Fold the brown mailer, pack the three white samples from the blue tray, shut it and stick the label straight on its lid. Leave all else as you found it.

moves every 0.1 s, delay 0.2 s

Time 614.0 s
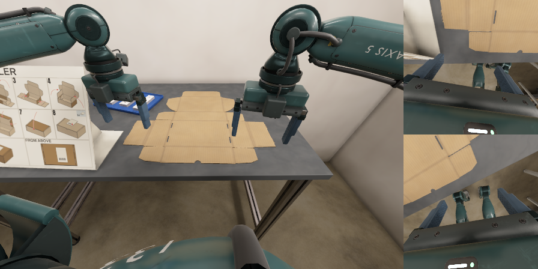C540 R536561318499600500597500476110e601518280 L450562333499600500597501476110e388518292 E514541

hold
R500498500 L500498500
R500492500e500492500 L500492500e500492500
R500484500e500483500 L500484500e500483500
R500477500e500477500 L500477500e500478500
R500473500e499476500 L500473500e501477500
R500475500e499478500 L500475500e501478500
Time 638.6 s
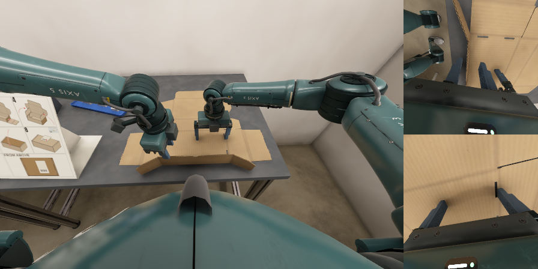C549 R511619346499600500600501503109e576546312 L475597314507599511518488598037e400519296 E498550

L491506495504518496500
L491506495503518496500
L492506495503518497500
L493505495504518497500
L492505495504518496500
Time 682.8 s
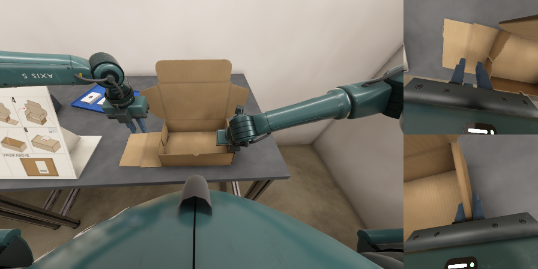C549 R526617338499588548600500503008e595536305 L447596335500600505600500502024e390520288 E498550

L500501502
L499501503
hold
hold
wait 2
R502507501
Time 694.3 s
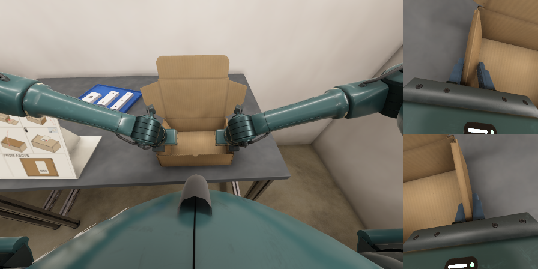C549 R525617339499588548600500502008e594536306 L466616338500587549600499501021e403528300 E498550

hold
hold
hold
hold
hold
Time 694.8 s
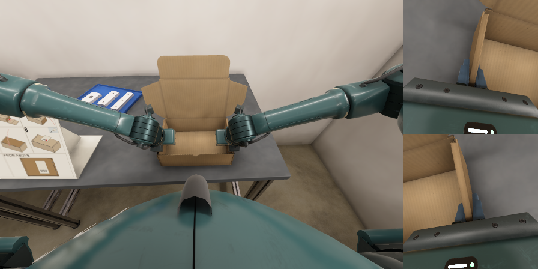C549 R526617339499588548600500502008e594536306 L465616338499587550600500502009e403528300 E498550

hold
R504507501503500496508 L500501501500500499510
L498501501500500499508
L496501501
L495502500
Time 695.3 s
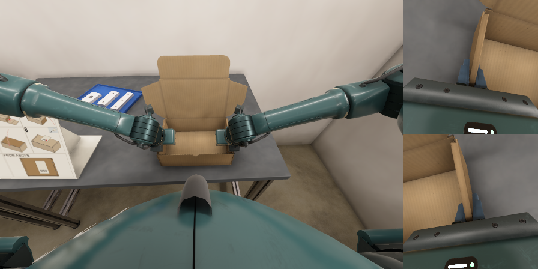C549 R526617338500588548600499502009e594536306 L465616338499587550600500502015e403528299 E498550

L496504500
L497508500
L497511500
L497513500
L497516501
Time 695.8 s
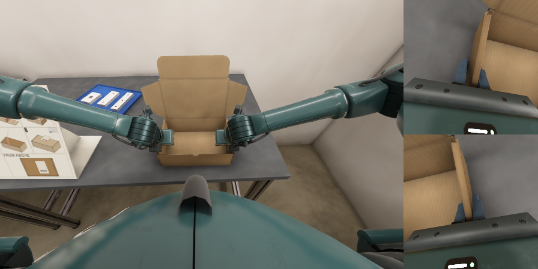C549 R526617339500588548600499502009e594536306 L464617338500587550600499501017e402529299 E498550

R503507501 L497517501
L497517501
hold
hold
L496515502
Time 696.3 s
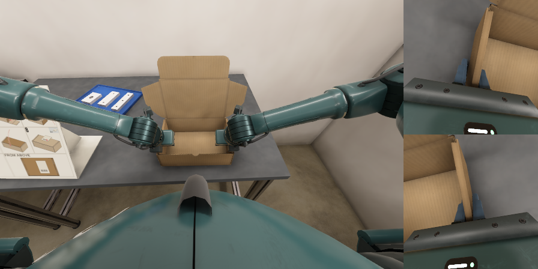C549 R526617339500588548600499502009e594536306 L464618338501588548600499501016e402530300 E498550

hold
hold
R503505501503501499527 L498511502503500502520
R502503501503501501500 L500508502
R502502501 L502504503
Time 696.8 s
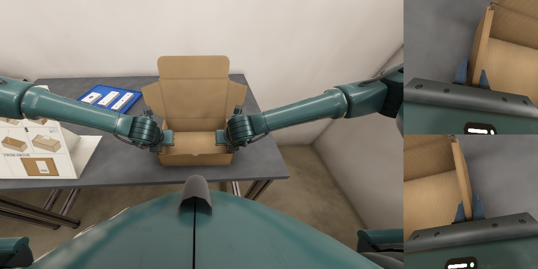C549 R526617339500588548600499502010e594536306 L464618338500588547600499501017e402529299 E498550

L503502502
R501504500 L503502502
R501503500 L503502502
R501498500 L502498502
R501493500 L501493501
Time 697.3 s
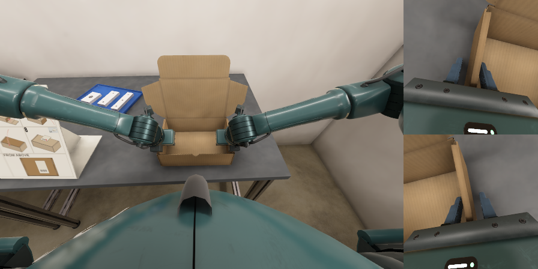C549 R526616339500587549600500501036e595536305 L465617338500587548600499501036e403529299 E498550

R500493500 L500493501
hold
hold
hold
hold
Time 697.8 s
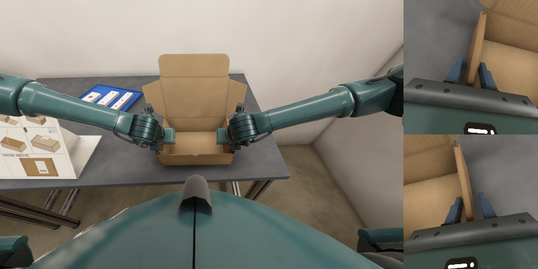C549 R526614338500587550600500501036e595535305 L466615338500587550600500501037e403528299 E498550

hold
R500500499
R500500498 L499500499
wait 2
L500500500
hold
R501500500500500500479 L499500500500500500480
R502501500500500498500 L498501500500500502500
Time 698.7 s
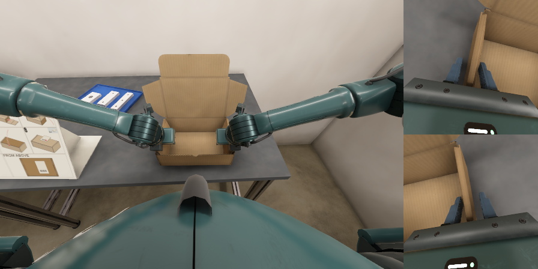C549 R526614338500587550600500501036e595535305 L465615338499587550600500501037e403528299 E498550

R504501500500500497500 L496501500500500503500
R504501500500500496500 L495501500500500504500
R505501500 L495501500500500503500
R504501500500500498500
R503503501 L497503500
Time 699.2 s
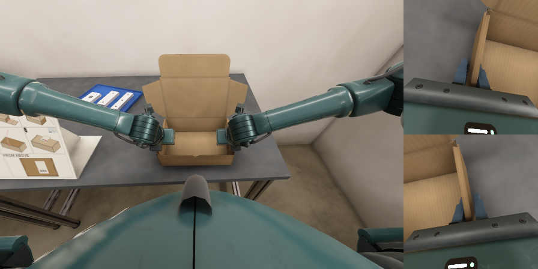C549 R527614338502587550600496502016e594535305 L464615338496587550600504501017e403527299 E498550

R503506500 L497507500
R503510500 L497510500
R503512500 L497512500
R503514500 L496515500499499502500
R504517500e495506502 L496518500
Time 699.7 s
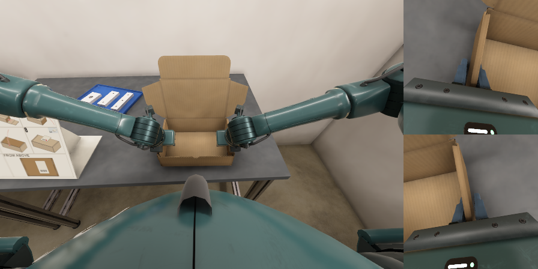C549 R527616338502586550600496502016e594536306 L465617338497586550600503501017e404529300 E498550

R504519500500501498500 L496519500
R504518500
L496517501
hold
R504516501
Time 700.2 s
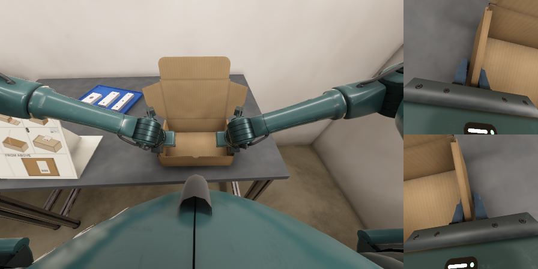C549 R527617339502587549600497502016e593536307 L465618338497587548600503501017e404530301 E498550

hold
hold
hold
hold
hold
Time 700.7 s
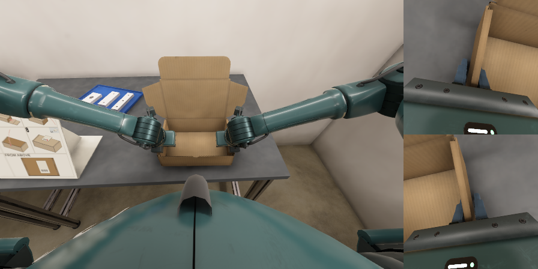C549 R527617339502588548600496502015e593536307 L465619338497588548600504501017e404530301 E498550

hold
hold
R503515502 L497515502
R502515502503500497500 L497515502503499503500
R502516502503500496500 L498516502
R501516502 L499516502503499504500
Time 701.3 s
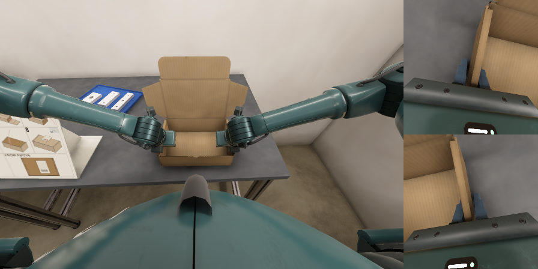C549 R527617339503588548600496502016e593536307 L465619338496588547600504501017e405529301 E498550

R500516502503501496500 L500516502
R500517502 L500517502503499504500
R501517502 L499517502
R502517502 L498517502
R503517502 L497517502
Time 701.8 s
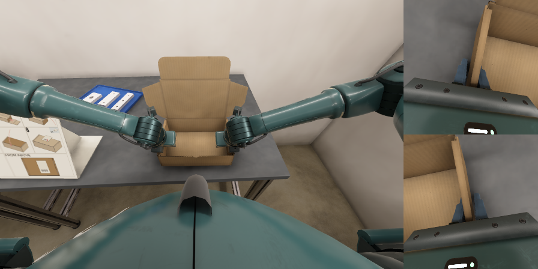C549 R527617339503588548600494503016e592536308 L465619338496588547600505500017e405529302 E498550

R504517502 L496517502
hold
hold
hold
R504516502
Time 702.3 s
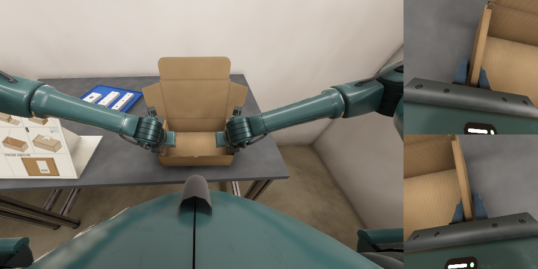C549 R527617339504588548600494503016e592536308 L465619338495588547600506500017e405529302 E498550

R503514502503502498520 L497514502503498502519
R502510502503502500500 L498510502503498500500
R500506502503502503500 L500506502503499498500
R498502502503501504500 L501502503504499496500
R498500502503500504500 L501500503504499496500
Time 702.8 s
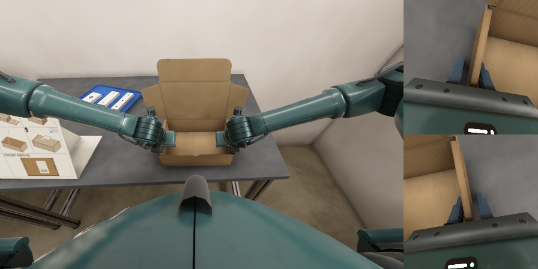C549 R527617338502588548600497502036e593536306 L465618338497588547600503500036e404529300 E498550

R499501502503500502500 L501501502
R500499501 L501499501
R499493501 L501494501e501494500
R499491501 L501491501e502491500
R499494500 L501494500500500500500
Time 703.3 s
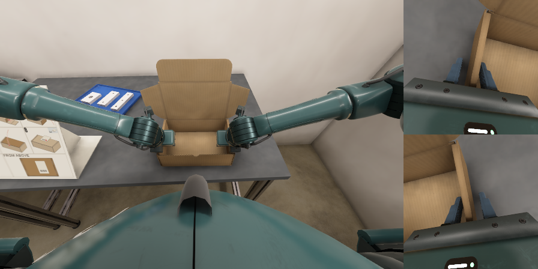C549 R526615338499587549600500501036e595535305 L465616338500587550600500501036e403528299 E498550

hold
hold
hold
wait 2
L501502500
hold
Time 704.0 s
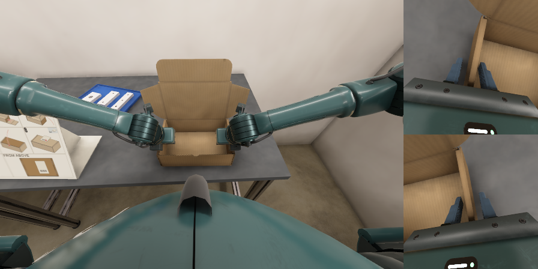C549 R526613338499587550600500502036e595535305 L465615338500587550600500501036e403527299 E498550

hold
hold
R499487497498500500500 L499486497498500500532
R499473493495501500500 L498471493494500500500
R500462490489501500500 L497461490488500500500
R503461487484500500500 L496459486483500500500
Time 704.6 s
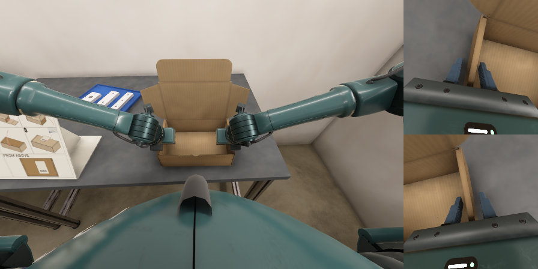C549 R526610337499588548600500501036e596531304 L466611337500588548600500501041e402523297 E498550

R511463482482500500500 L491462477482498499500
R520468476484501500500 L484467468484495499500
R531478471488500500500 L476477460489492499500
R541489469493500500500 L470487455493489499500e469495467
R545496468495500500500 L467492453494488499500e468500462
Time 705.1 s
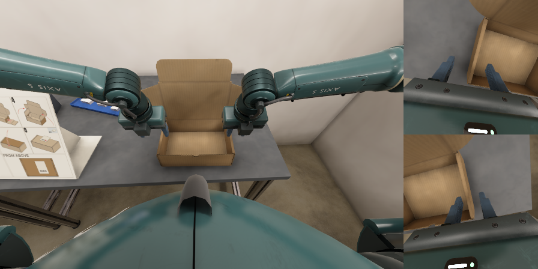C549 R530593329499597526600500501036e602522299 L461593328499597525600499505068e396513290 E498550

R542497470496500499500 L466492453494488500500e467505459
R526498481 L466492453495488500500e467510454
R510500492 L469493456495488500500
L480496471496492500500
R501501501 L492499489
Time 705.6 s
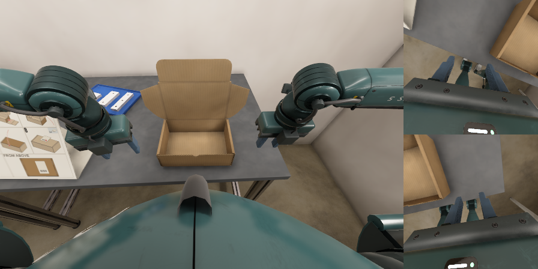C549 R549589315499598518600500501036e620523281 L445587304497599515597499525068e378514269 E498550

hold
hold
hold
hold
L499500500
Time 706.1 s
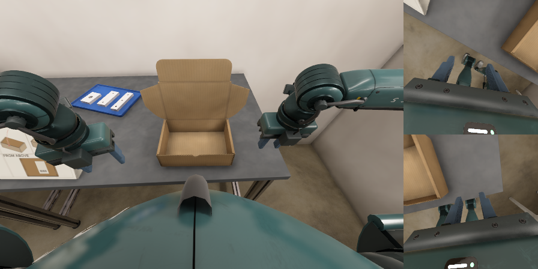C549 R550589314500598517600500501036e621523281 L440586297496599511595500531068e374517261 E498550

L498500500
hold
hold
hold
L500499500
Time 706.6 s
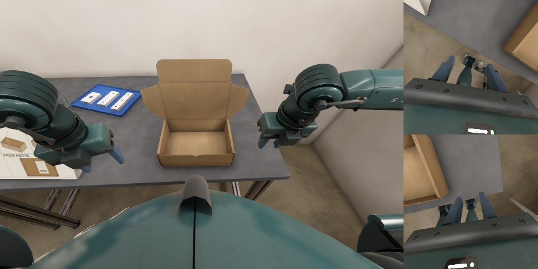C549 R550589315500598518600500501036e621523281 L439586297496599511595500531068e374517261 E498550

R500496500e500493499 L500495500e500495500
R500488500e500486499 L500488500e500488500
R499479500e500480499 L500480500e500482500
R500475500e501479499 L500476500e500479499
R500476500e501479499 L500476500e500479499
R500479500e501480499 L500479501e500480500
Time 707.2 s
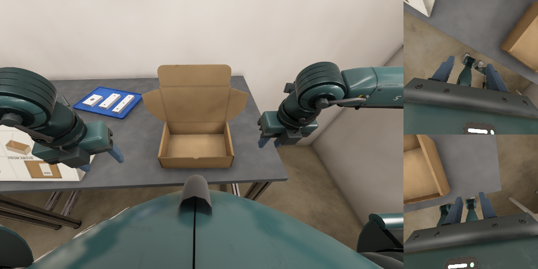C549 R550588315500598518600500501036e621523280 L439584297496599511595500531068e374518261 E498550

R500482500e500481500 L500481501e500481500
R500483500e500482500 L500482500e500482500
R500482500e500482500 L501482500e500482500
R500484500e500484500 L501485499e500484501
R500485500e500484500 L500486500e500484501
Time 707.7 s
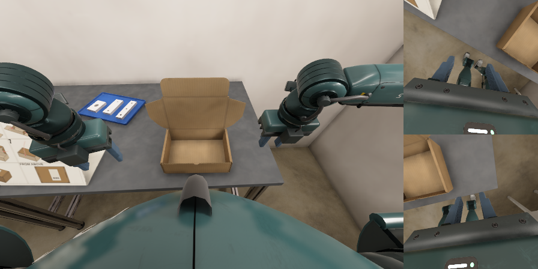C549 R550587314500598518600500501036e621523280 L439583297496599511595500531068e374517260 E498550

R500489500e500485501 L500489500e499484501
Re500491501 Le499490502
hold
hold
hold
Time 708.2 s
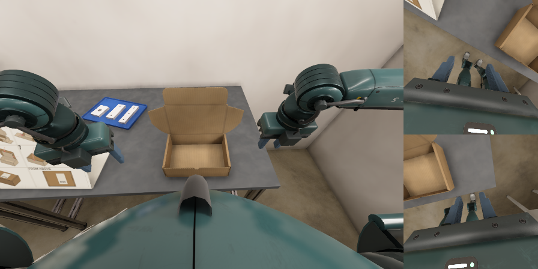C549 R550589314500598517600500501036e621523281 L439586297496599511595500531068e374517261 E498550

hold
B500501499
B499503496
B499507492
B499511487
B499515482
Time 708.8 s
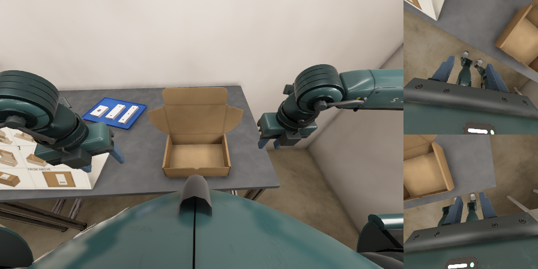C549 R550589314500598517600500501036e621523281 L439586297496599511595500531068e374517261 E498550

B499519477
B499522472
B498525468
B498528465
B498531462
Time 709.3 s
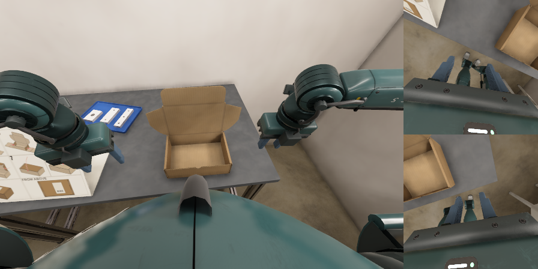C549 R550589314500598518600500501036e621523282 L439586297496599511595500531068e374517260 E498550

B498534458
B498536455
B498537454
L500500500 B498539452
B498540451
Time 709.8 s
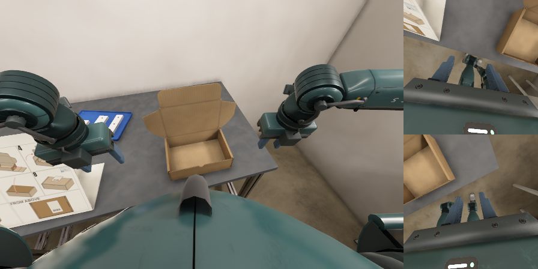C549 R550589314500598518600500501036e622523283 L439586297496599511595500531068e375517259 E498550

B498540450
B498540450
B498540450
B498539452
B498538453
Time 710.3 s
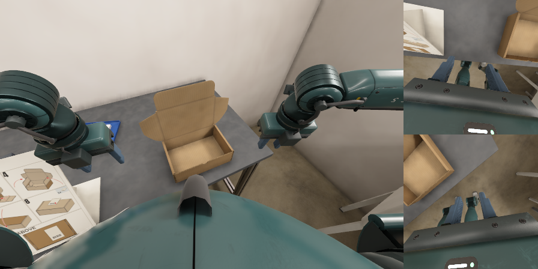C549 R550589314500598518600500501036e621523281 L439586297496599511595500531068e374517261 E498550

B499537455
B499535457
B498532460
B498529463
B498526467
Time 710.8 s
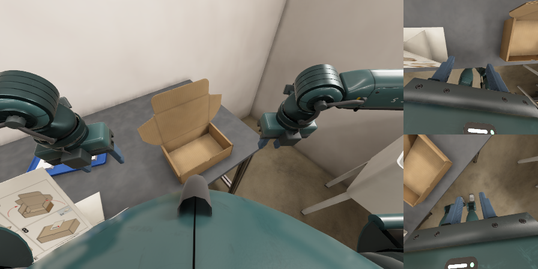C549 R550589314500598518600500501036e622523283 L439586297496599511595500531068e375517259 E498550

B498523472
B498520476
B499516480
B500512485
B500508490
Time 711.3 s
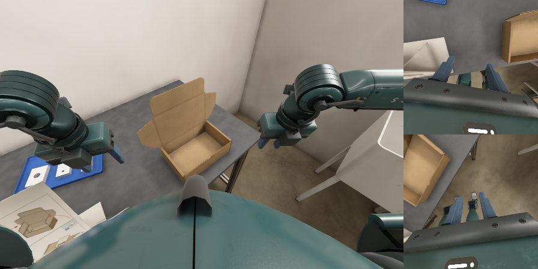C549 R550589314500598518600500501036e621523281 L439586297496599511595500531068e374517261 E498550

hold
hold
hold
hold
hold
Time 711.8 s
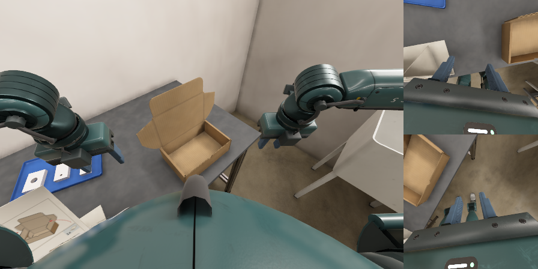C549 R550589314500598518600500501036e620523281 L439586297496599511595500531068e374517261 E498550

hold
E512501
E538502
E573503
E603504
E620504
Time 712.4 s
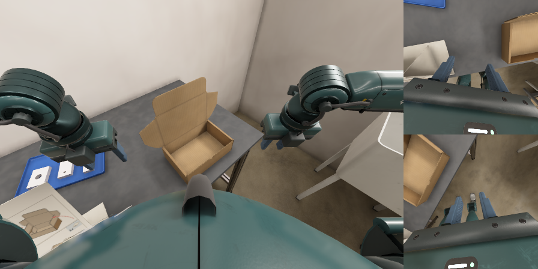C550 R554589312501598518600500496036e623523275 L442586299497599511596500527068e375517267 E501550

E617504
E596503
E561502
hold
hold
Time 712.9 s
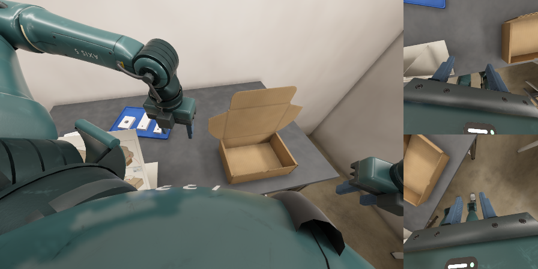C551 R589589272510598514583500444036e628523204 L488585320503599511596500472068e414517328 E533551

hold
hold
hold
hold
L494481509
L488462519500499500500
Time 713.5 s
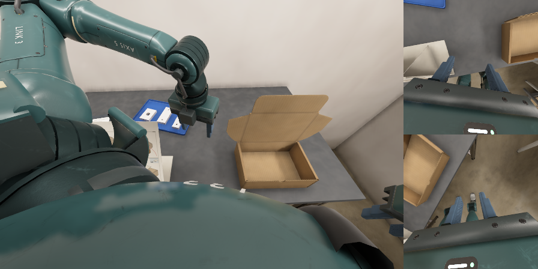C551 R593589262512598513576500436036e625522191 L498585321504599511592500462068e425517337 E539551

L483455525
L481461529500498500500
L478479536
L475498541
L473515542500498500500
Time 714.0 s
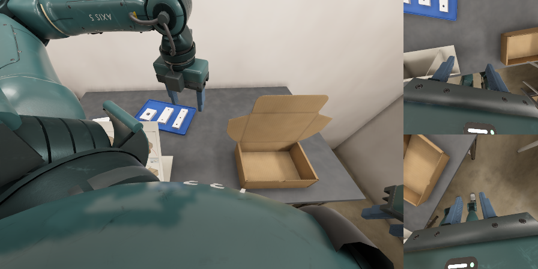C551 R593589262512598513576500436036e625522191 L489567335505599511593499464068e412522330 E539551

L474525541
L476532539501498501500
L477533538
L477533538501499500500
L477533538501499500500
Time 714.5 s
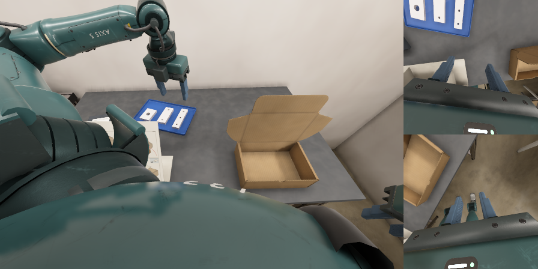C551 R593589262512598513576500436036e625522191 L478578353504599511594500467068e405532325 E539551

L477534537501498500500
L477533538
L477533538501499500500
L477533538501499500500
L478533537500498500500
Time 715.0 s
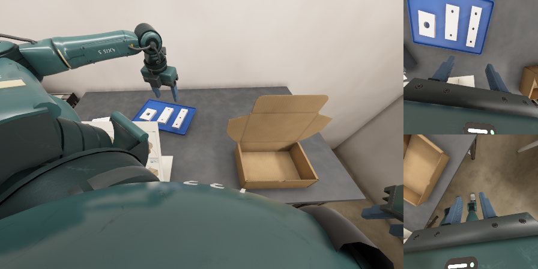C551 R593589262512598513576500436036e625522191 L466595373504599511595500469068e402537323 E539551

L478534536500498500500
L480537534501498500500
Re500499500 L483537529e515502514
L491524517
hold
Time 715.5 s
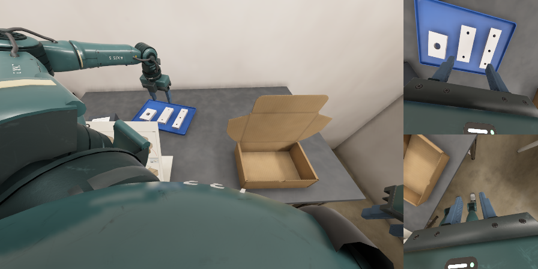C551 R593589262512598513576500436036e625522191 L453615392504599511596500472068e409535329 E539551

hold
hold
L500501500
hold
L499509501
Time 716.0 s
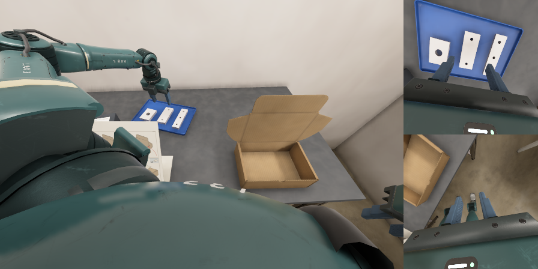C551 R593589262512598513576500436036e625522191 L453618394504599512596500471068e410536330 E539551

L499524502
L498537503500499500500
L498540504
L499535503
L500525501
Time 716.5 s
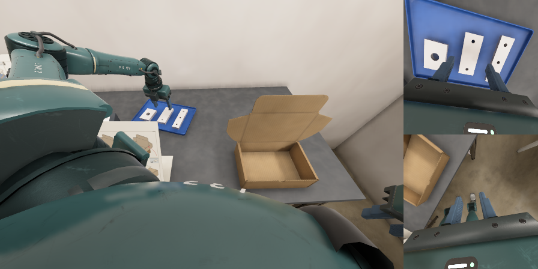C551 R593589262512598513576500436036e625522191 L452631395503599512596500472068e415538334 E539551

L500518500
L500516500
L500513500
hold
hold
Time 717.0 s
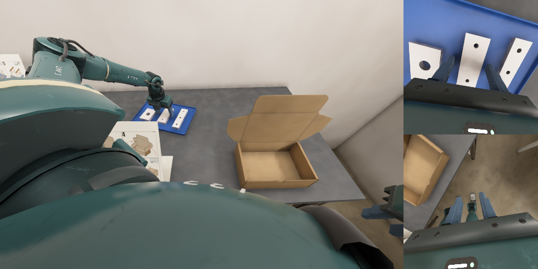C551 R593589262512598513576500436036e625522191 L452641395503599512596500472068e420541337 E539551

hold
hold
hold
L501500500
hold
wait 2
